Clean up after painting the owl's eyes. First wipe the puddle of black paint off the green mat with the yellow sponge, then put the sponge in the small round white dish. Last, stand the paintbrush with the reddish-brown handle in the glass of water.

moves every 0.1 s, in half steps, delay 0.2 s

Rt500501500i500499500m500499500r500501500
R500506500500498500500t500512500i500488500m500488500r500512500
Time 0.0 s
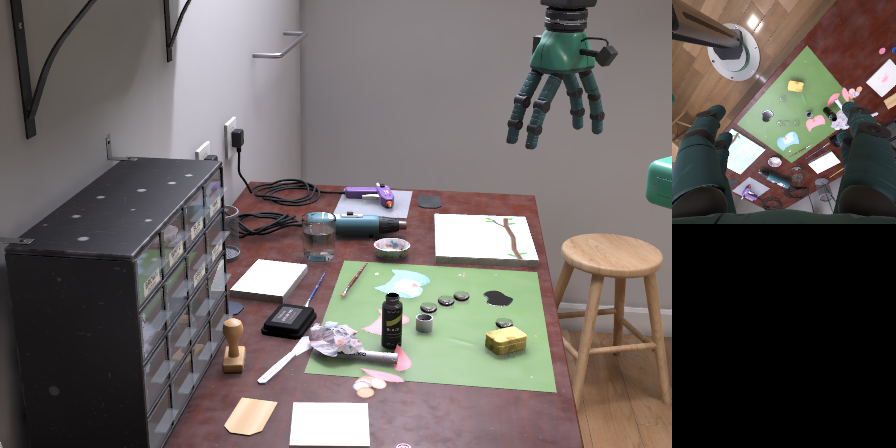C520 R583580578500600500420500440126t518426647i518574647m482574647r482426647e647493611

R497514499500492500500
R493530500500484500500t500511499i500489499m500489499r500511499
R488548500500474500500t500507499i500490499m500490499r500510499
R487562501500466500500t500506500i500489500m500489500r500511500
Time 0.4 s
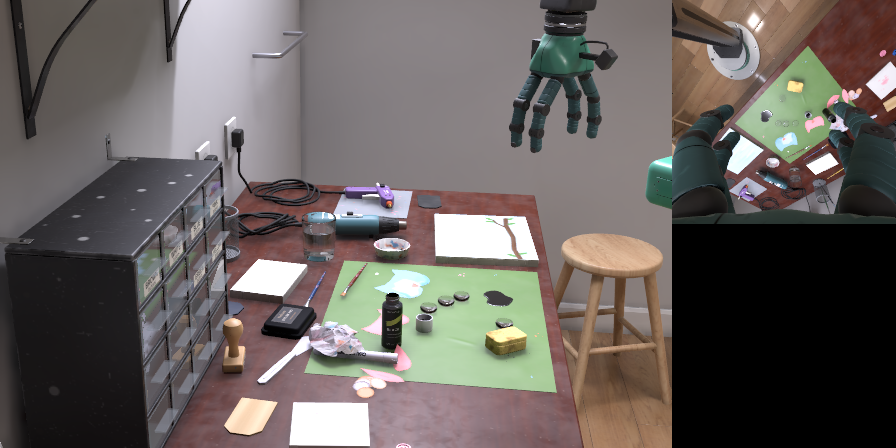C520 R583583578500600500423500436107t518438647i518562647m482562647r482439647e645494611

R487568501500464500500t500505500i500488500m500488500r500512500
R486570500500462500500t500506500i500488500m500488500r500512500
R486570500500462500500t500507500i500488500m500488500r500512500
R486572500500462500500t500508500i500489500m500489500r500511500
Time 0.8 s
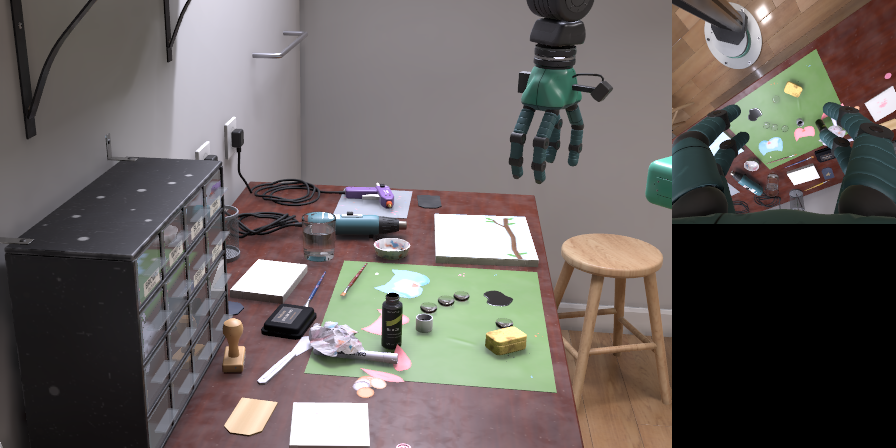C520 R580595578500600500439500421090t518445647i518550647m482550647r482450647e641497609

R484570501500462500500t500509500i500495500m500495500r500505500
R484568501498462501500t500509500i500495500m500495500r500505500
R484570501498462501500t500509500
R484574501500464500500t500499500i500495500m500495500r500505500
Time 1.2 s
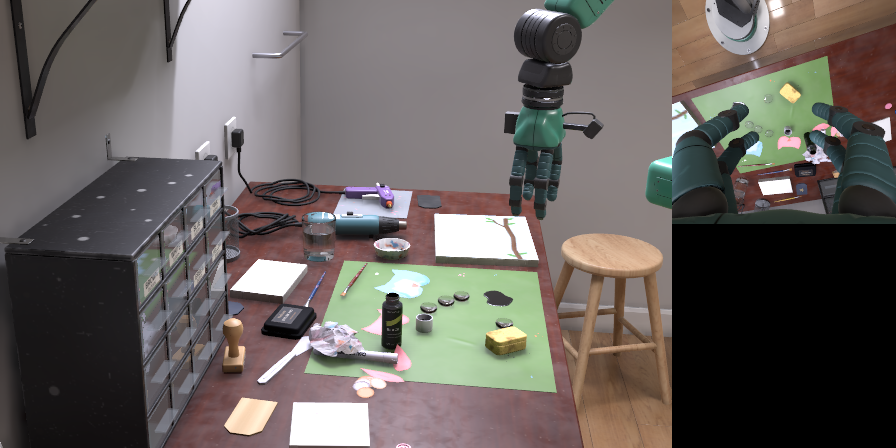C520 R577610578500600500463500407069t518455646i518539647m482539647r482461647e633503606

R484582501501464502500t500503500i500490499m500490499r500510499
R484588501501464502500t500503500i500497500m500497500r500503500
R484586501500462500500t500509499i500492499m500492499r500508499
R486580500500462500500t500503500i500505500m500505500r500495500
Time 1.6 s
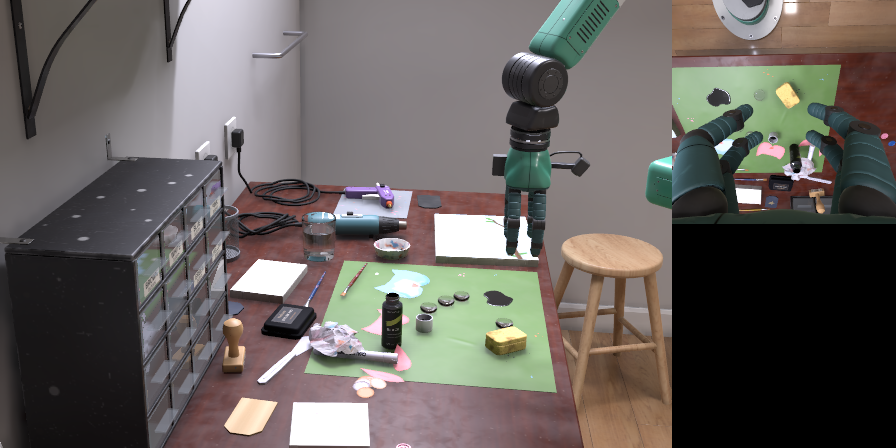C520 R574626578500600500489500401058t518459647i518533646m482533646r482467646e625511602

R488570500498462501500
R493558500498462501500
R494548501500462500500
R496546500500466500500
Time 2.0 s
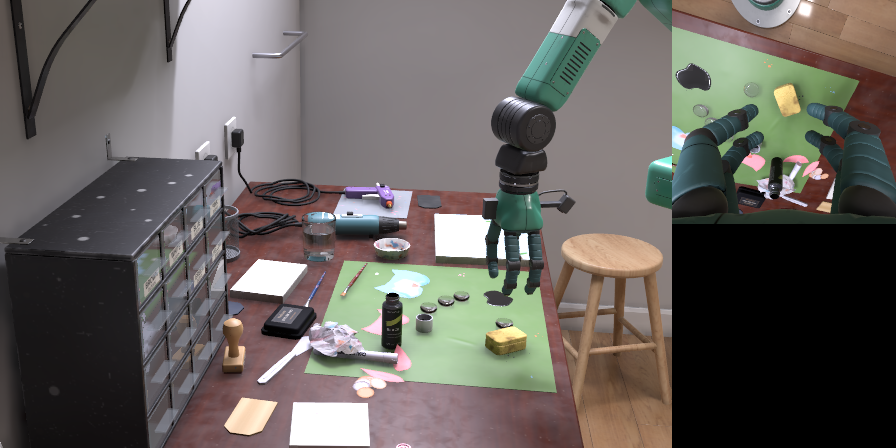C520 R571643578500600500517500401055t518464646i518535646m482535646r482465646e616521599

R500552500500468500500
R500552500500476500500
R500540500
R500522500
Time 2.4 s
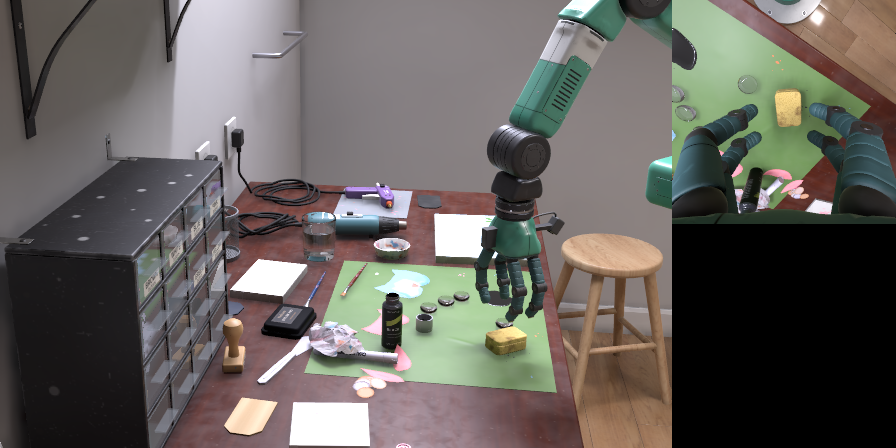C520 R571653578501600500541500409057t518464647i518536646m482536646r482464646e611529597

R500508500
R500502500
hold
hold
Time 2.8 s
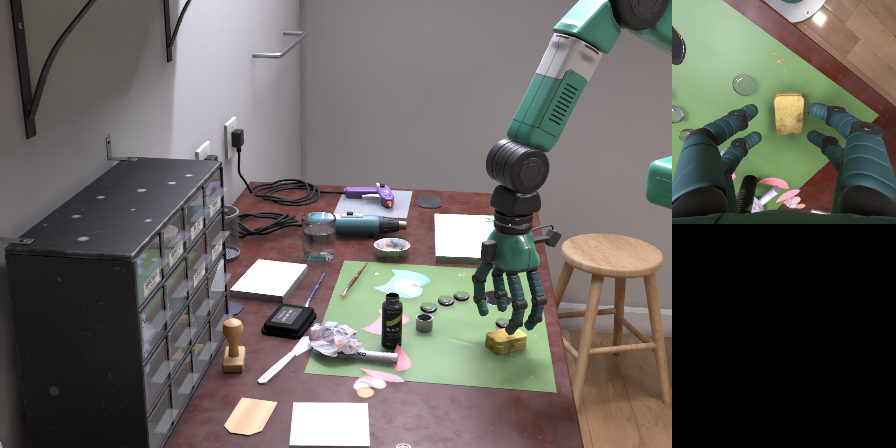C520 R570657578500600500543500410057t518464647i518536646m482536646r482464646e609533596

Rt500501500
R501506494
R503514489500502500500
R503526489
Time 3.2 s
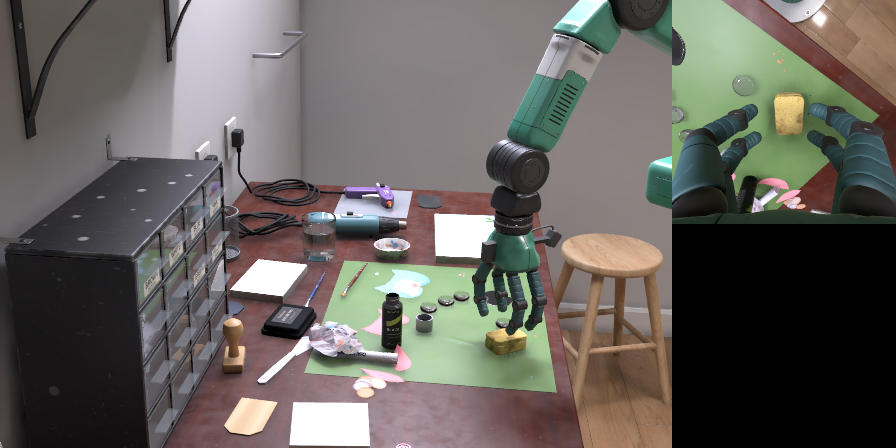C520 R570658578500600500543500410056t518464647i518536646m482536646r482464646e609533596

R502532492
R500532496
R499524498
R500514500
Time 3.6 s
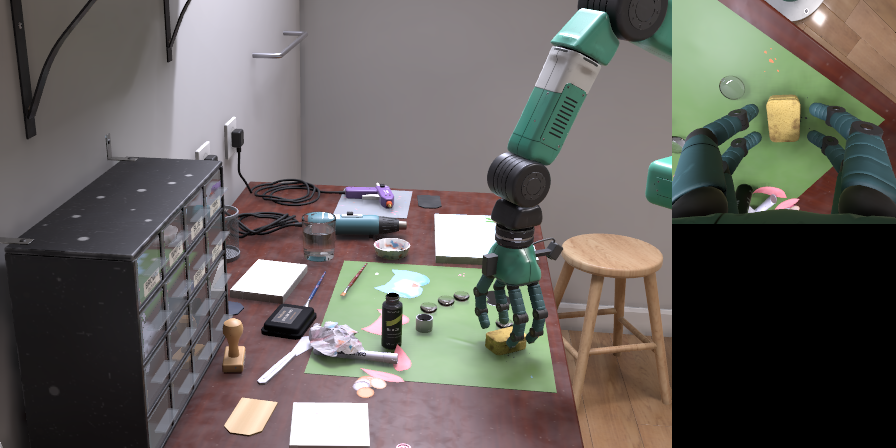C520 R571663576501600500542500409056t518464647i518536646m482536646r482464646e608536595

hold
hold
Rt500506500i500494500m500494500r500506500
Rt500512500i500488500m500488500r500512500
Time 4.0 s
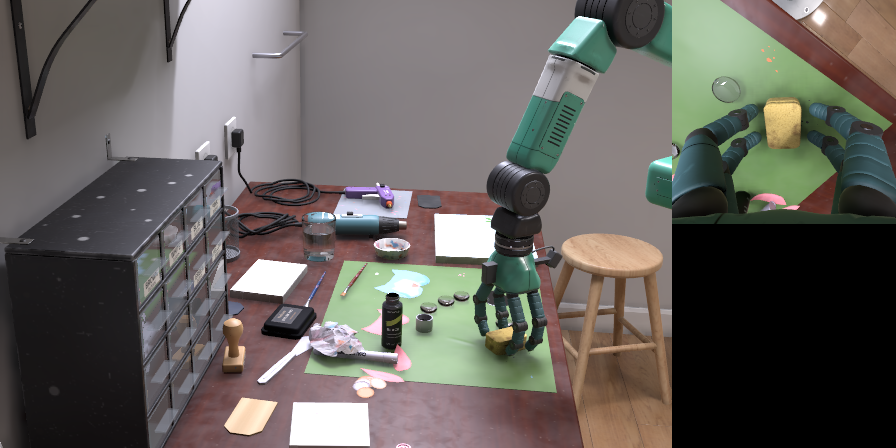C520 R571665576500600500542500409056t518464647i518536646m482536646r482464646e607539594

Rt500512500
Rt500511500i500489500m500489500r500511500
Rt500505500i500496500m500496500r500504500
Rt500504500i500496500m500496500r500504500
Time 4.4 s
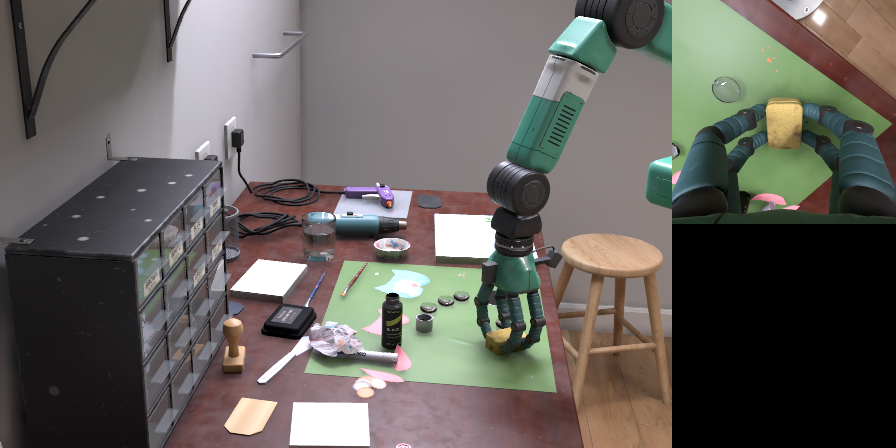C520 R571665576500600500542500409033t518476647i518526646m482526646r482475646e607539594

Ri500498500m500499500r500501500
Rt500506498i500492498m500492498r500508498
Rt500511496i500485495m500485495r500515495
Rt500513495i500482494m500482494r500518494
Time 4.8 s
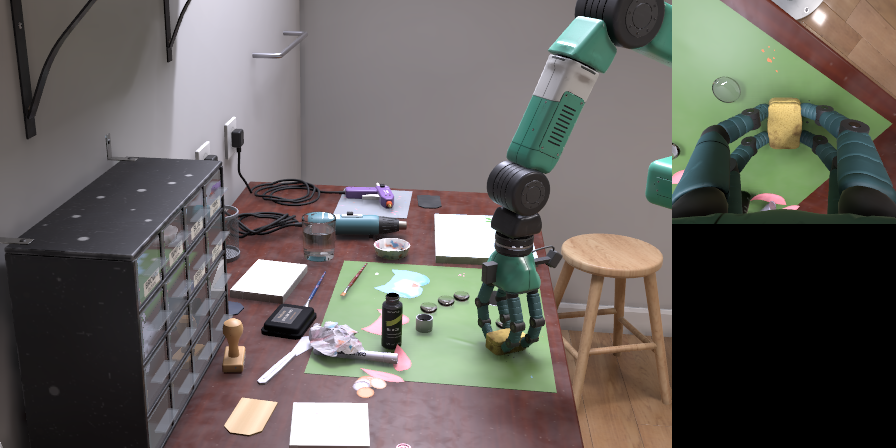C520 R571665576500600500542500409030t518479647i518524647m482524647r482476647e607539594

hold
Rt500507498i500490497m500490497r500510497
Rt500504499i500495499m500495499r500505499
Rt500502500i500498500m500498500r500502500
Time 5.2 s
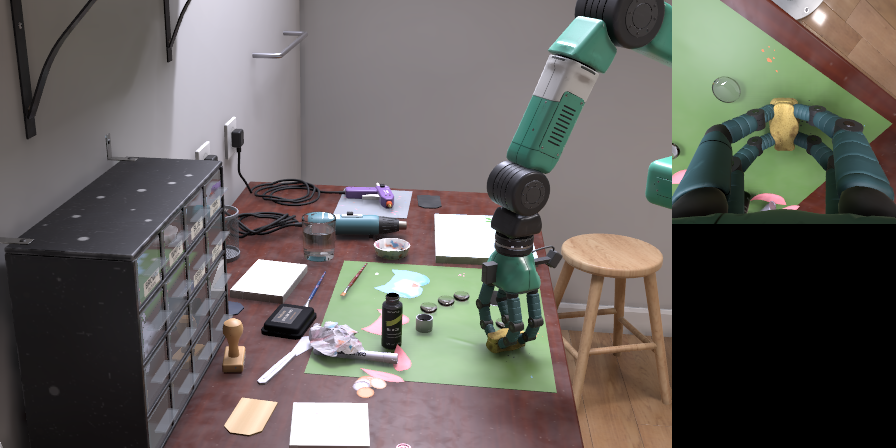C520 R571665576500600500542500409013t518486644i518515644m482515644r482485644e607539594

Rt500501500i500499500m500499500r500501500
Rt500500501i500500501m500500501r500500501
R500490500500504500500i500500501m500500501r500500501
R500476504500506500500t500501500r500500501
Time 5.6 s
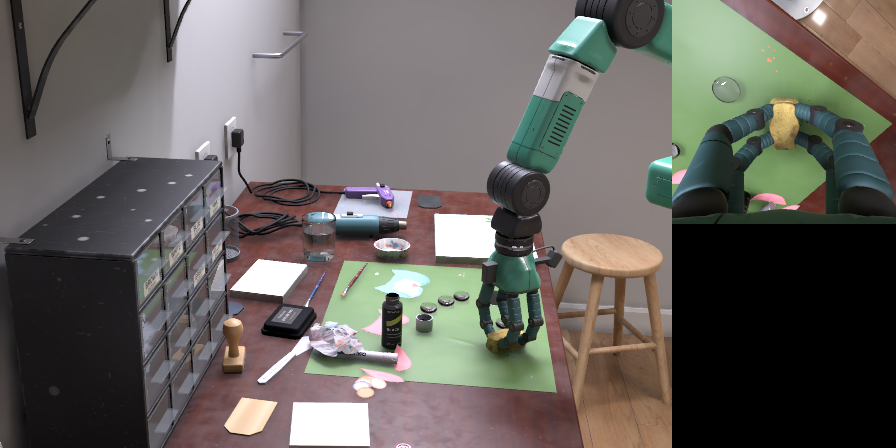C520 R571665576500600500542500409018t518484646i518518646m482518646r482482646e607539594

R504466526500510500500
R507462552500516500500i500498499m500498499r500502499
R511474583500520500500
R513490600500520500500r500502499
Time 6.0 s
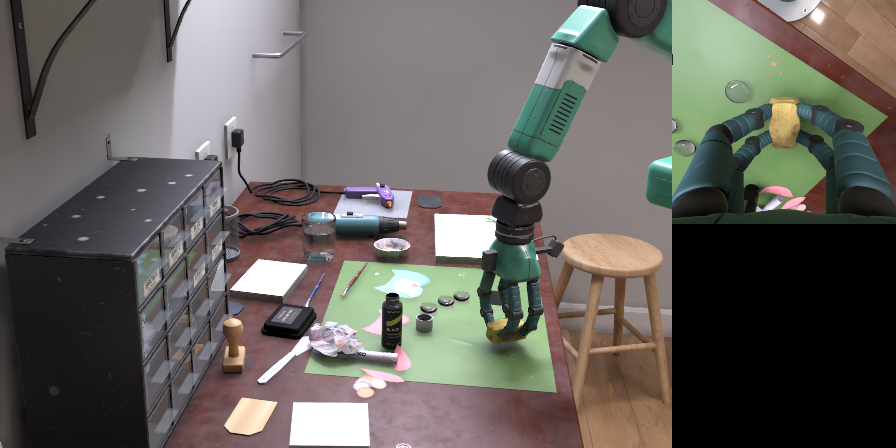C520 R571660580500600500537500407021t518483647i518520647m482520647r482480647e608535596

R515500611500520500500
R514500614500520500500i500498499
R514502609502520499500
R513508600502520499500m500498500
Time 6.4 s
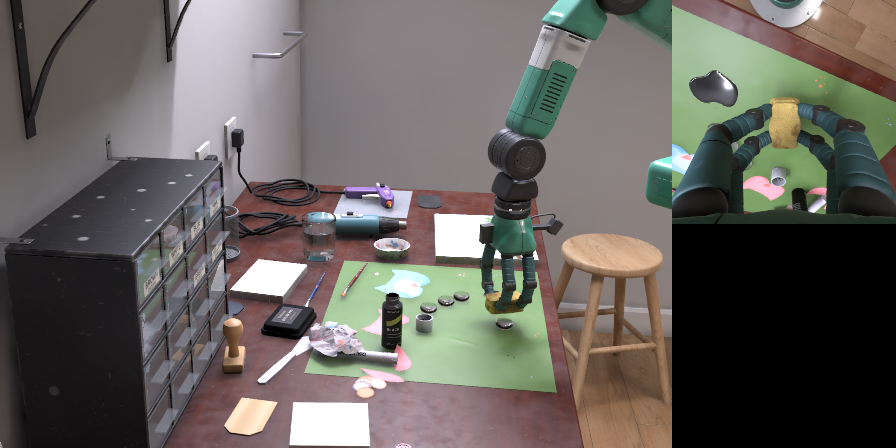C520 R574658603500600499521499402022t518483647i518521647m482521647r482479647e607528612

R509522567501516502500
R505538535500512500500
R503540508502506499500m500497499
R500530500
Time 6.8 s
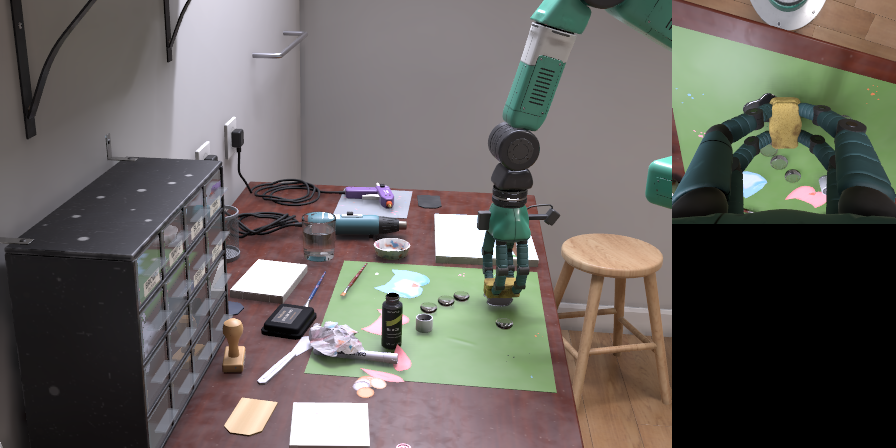C520 R576661618500600499510500401023t518483647i518522647m482521647r482479647e605528621

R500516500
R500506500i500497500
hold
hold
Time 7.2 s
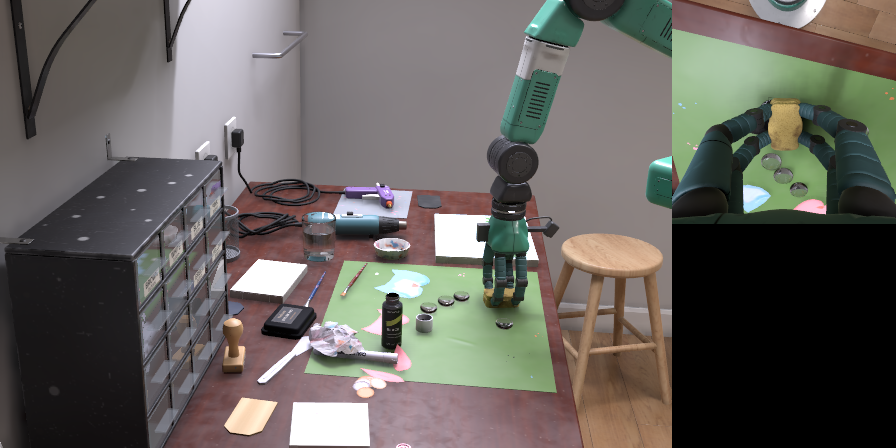C520 R576666619500600500508500400023t518483647i518522647m482521647r482480647e602532622

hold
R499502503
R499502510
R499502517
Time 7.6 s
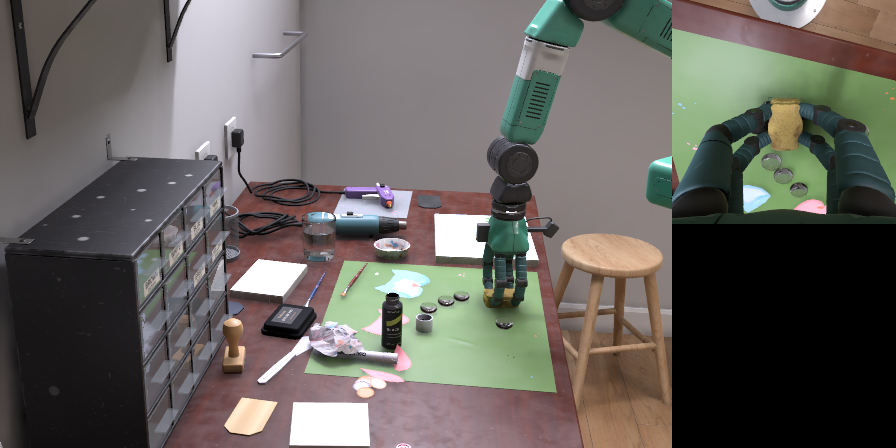C520 R576666619500600500508500400023t518483647i518522647m482521647r482480647e602532622

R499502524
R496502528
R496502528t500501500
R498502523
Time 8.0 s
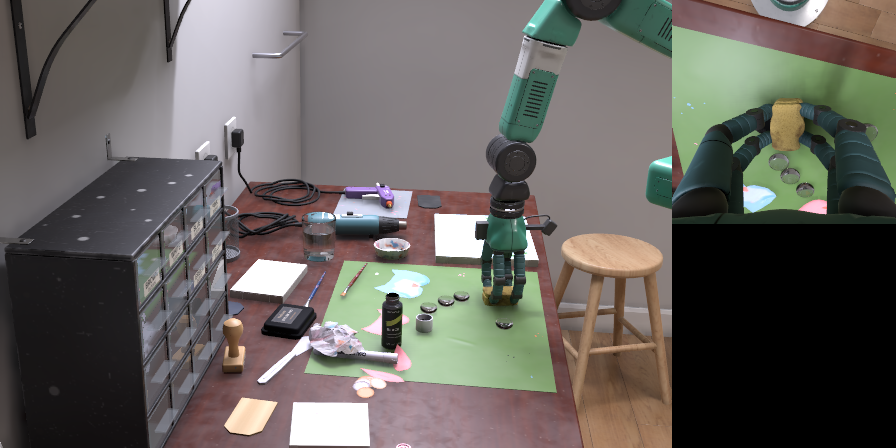C520 R576666622500600500508500400023t518483646i518523647m482522647r482480647e602532624

R499500517
R499492510
R498484508
R498482515
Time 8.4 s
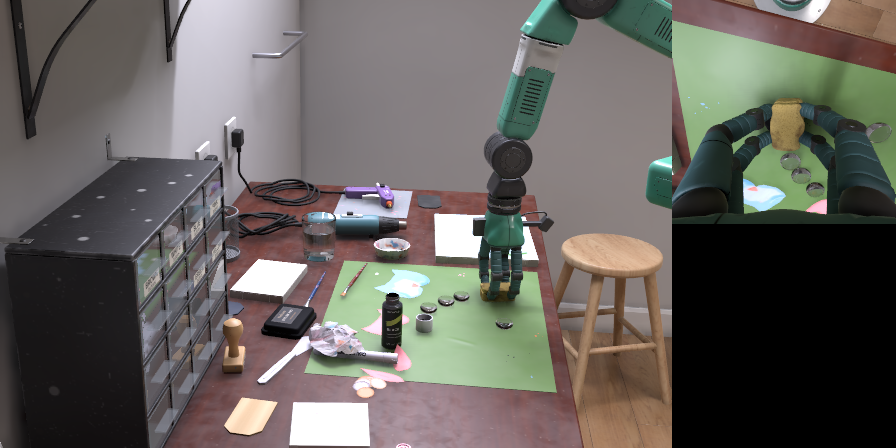C520 R576666626500600500508500400024t518483647i518523647m482522647r482480647e602532628

R499488524
R499504522
R499518510
R499520503
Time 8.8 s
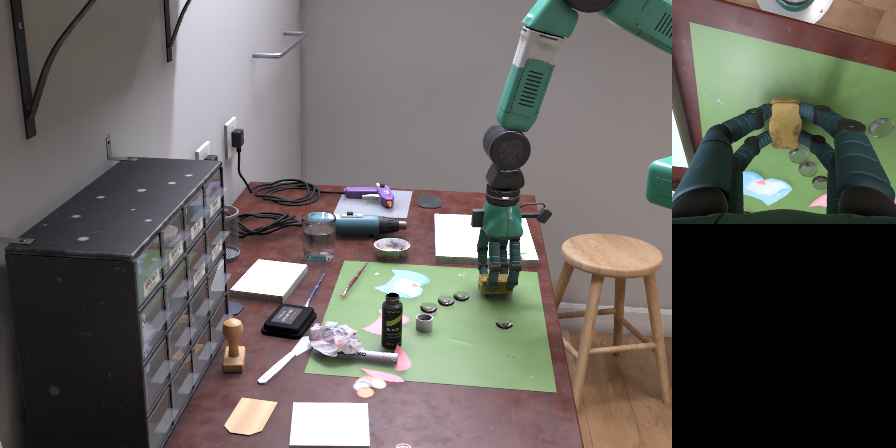C520 R576663630500600500508500400024t518482647i518522647m482522647r482480647e603530630

R500512500
R500504496
R500504488
R501504478
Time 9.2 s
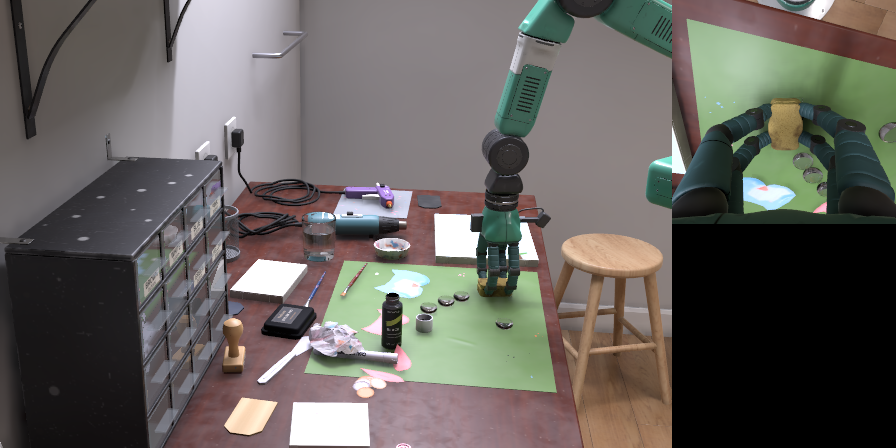C520 R576666630500600500508500400024t518482647i518522647m482522647r482480647e602532631

R502502473
R503502467
R503502467
R503502467
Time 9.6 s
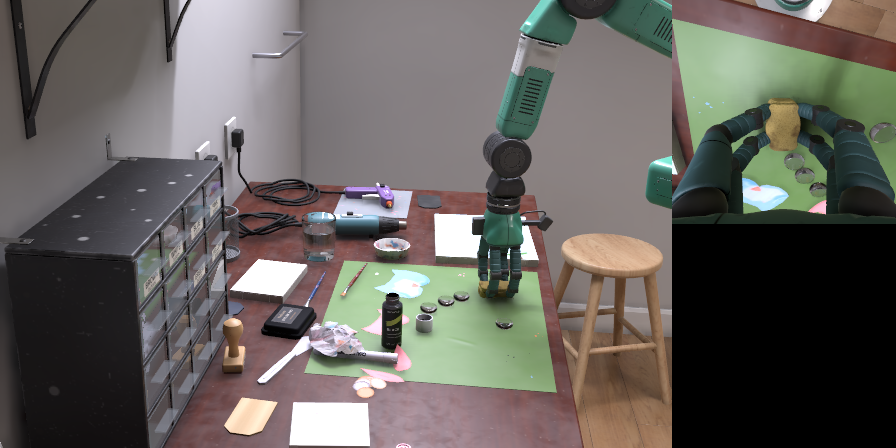C520 R576666626500600500508500400023t518482647i518521647m482520647r482478647e602533628

R502502468
R502502473
R502500480
R501490490
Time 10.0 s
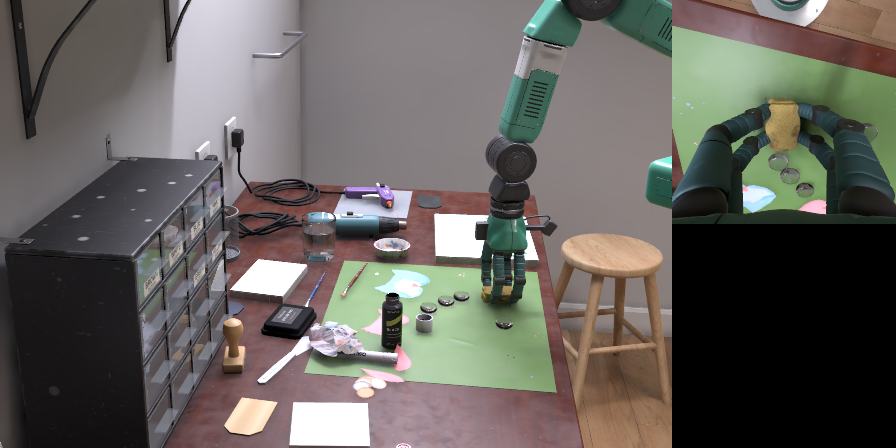C520 R576666620500600501508501400023t518482647i518521647m482520647r482478647e602533624

R499482498
R497478518
R496482540
R496492554
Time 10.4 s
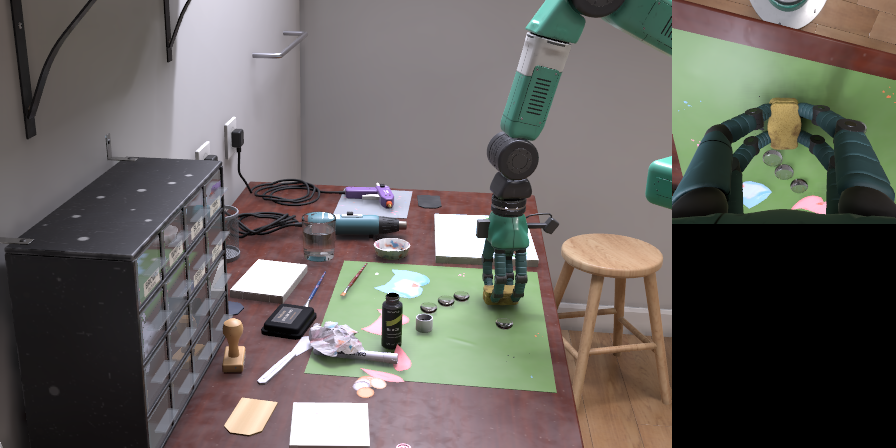C520 R576664619500600500508500400023t518482647i518521647m482521647r482479647e603531622

R497502552
R498514534
R498524515
R499522503
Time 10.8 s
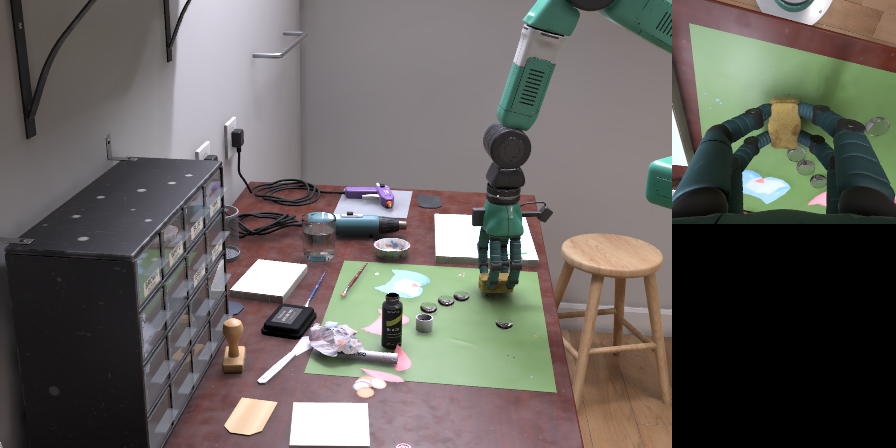C520 R576663629500600500508500400023t518482647i518521647m482521647r482479647e603529629

R500512500
R500506496
R500504488
R502504480
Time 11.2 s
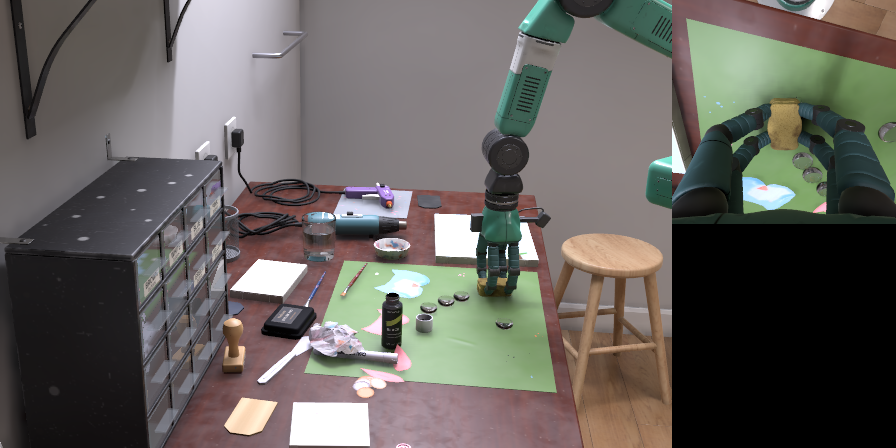C520 R575666630500600500508500400023t518482647i518521647m482521647r482479647e602532631

R504502472
R503502467
R502502466
R503502467
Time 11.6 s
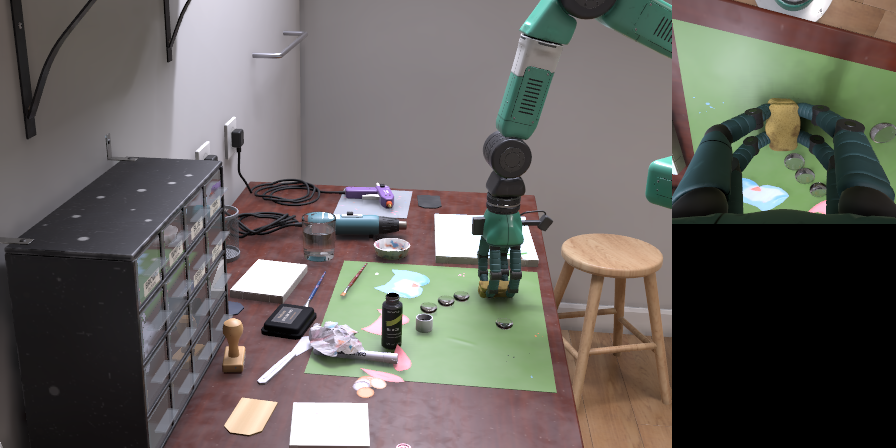C520 R576666626500600500508500400023t518482647i518521647m482520647r482478647e602533628

R502502468
R502502473
R502502480
hold
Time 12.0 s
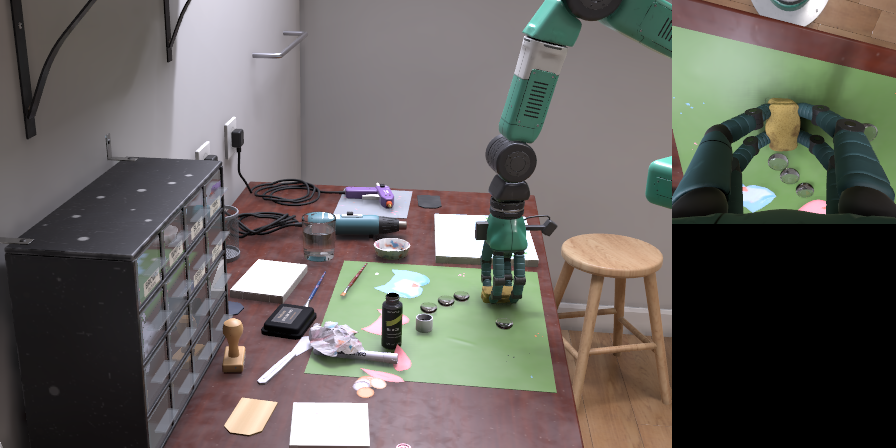C520 R576666620500600501508500400023t518482647i518521647m482520647r482478647e602533623

hold
R500502496
hold
R500500496
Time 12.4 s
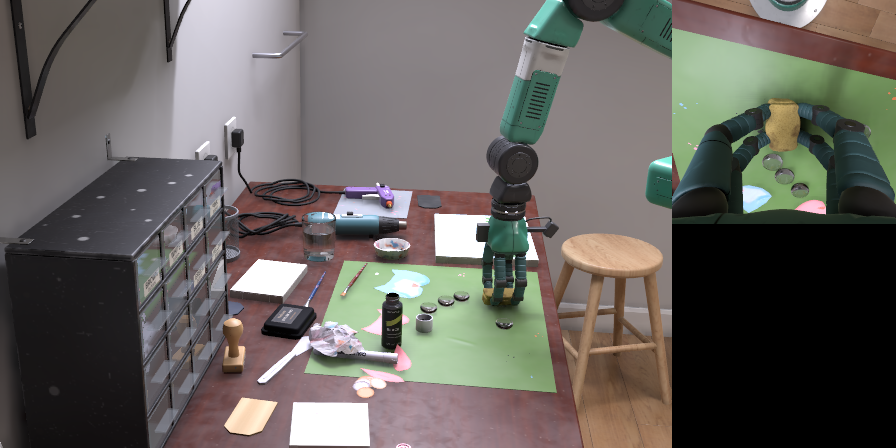C520 R576666619500600500508500400023t518482647i518521647m482520647r482478647e602533622

R501490497
R501476497500502500500
R499456498500512500500
R497440502500520500500
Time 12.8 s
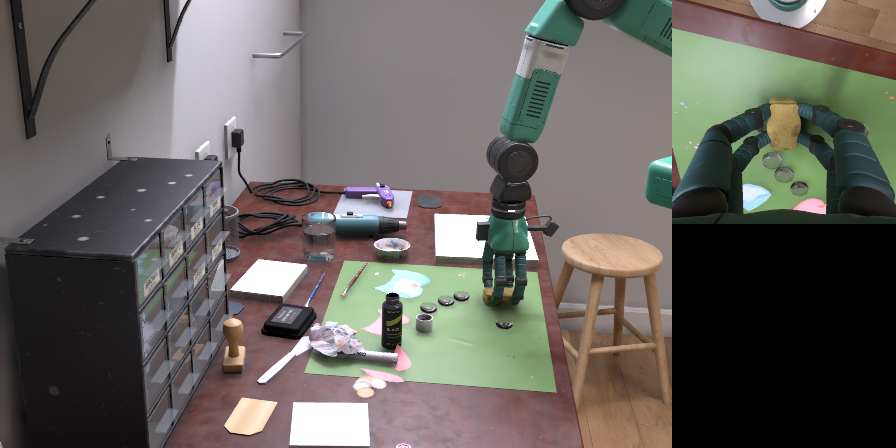C520 R576664619500600500508500400023t518482647i518521647m482521647r482479647e603531622

R483438522498530501500
R466452544500536500500
R447472566500538500500
R435490578500536500500
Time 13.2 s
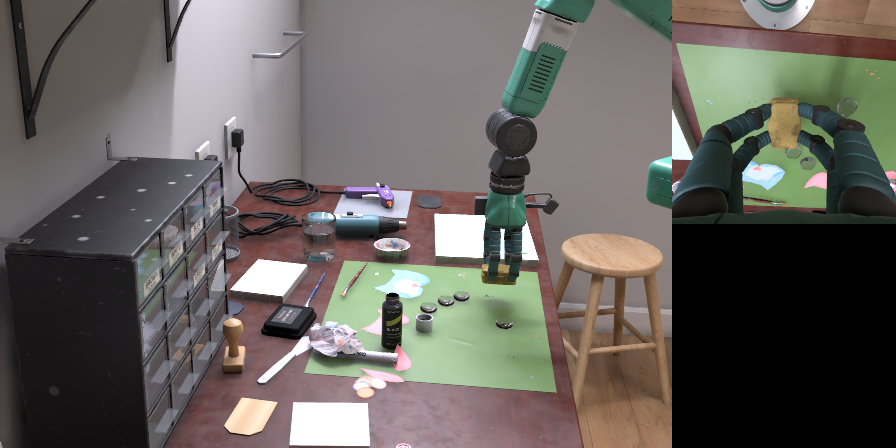C520 R573652623500600500488500401023t518482647i518521647m482521647r482479647e608523626

R432498584500536500500
R432500587500536500500
R430500588500536500500
R431500585500536500500
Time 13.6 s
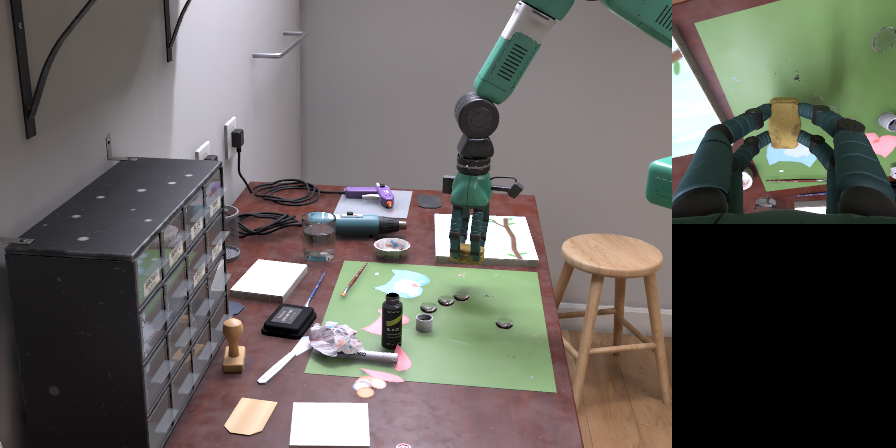C520 R559651640500600500462500407023t518482647i518521647m482521647r482479647e604528637

R431500585500536500500
R432502587501536502500
R430502588501536502500
R434502583501536502500
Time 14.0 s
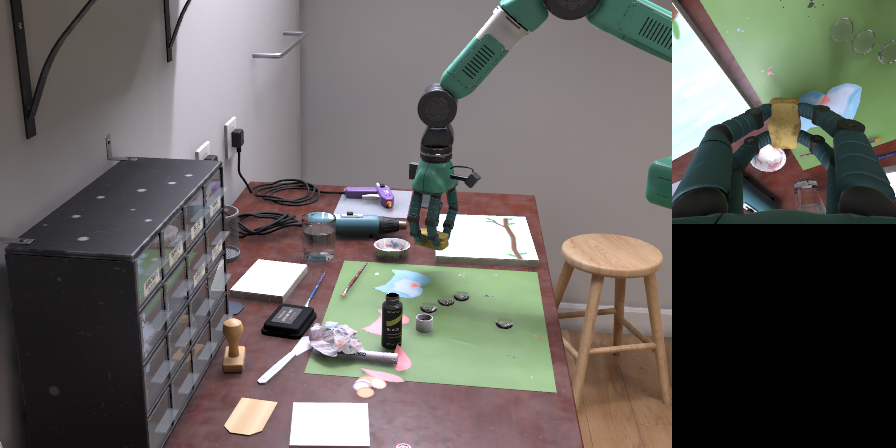C520 R546651656501600499442500419023t518482647i518521647m482521647r482479647e601535646

R439506576501534502500
R449514562500530500500
R468518539500522500500
R484518517501516502500
